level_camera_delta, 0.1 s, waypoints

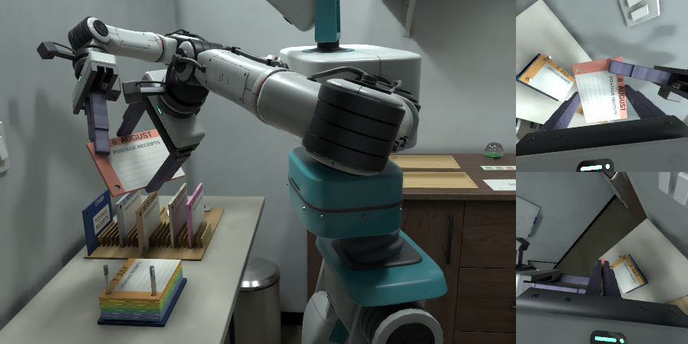R -276 222 887, 20 70 -69, -52 67 53, 5. L -216 243 905, -52 67 53, -47 -74 48, 104. Base. Camera 505, -1 29 96, 100 3 0

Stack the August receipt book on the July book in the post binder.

R500500501500500501521 L500499499500500500497 B500500500
